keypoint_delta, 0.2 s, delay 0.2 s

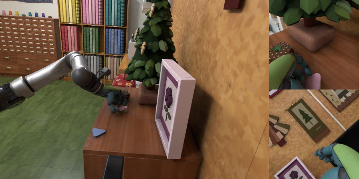R -401 209 329, 73 -2 68, 64 -31 -70, 96, tips 15 -12 123, 21 106 124, 4 106 125, -13 107 122, -28 104 102. L -30 381 693, 49 83 -25, -46 0 -89, 25, tips 17 -20 106, 16 -74 107, 6 -45 63, -10 -43 56, -22 -42 51. Camera 397, 2 38 93, 100 -6 0

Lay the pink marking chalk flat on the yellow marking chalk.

R500500500 L502507499507501515493501487t500496499i500504499m500500500r500500500l500500500
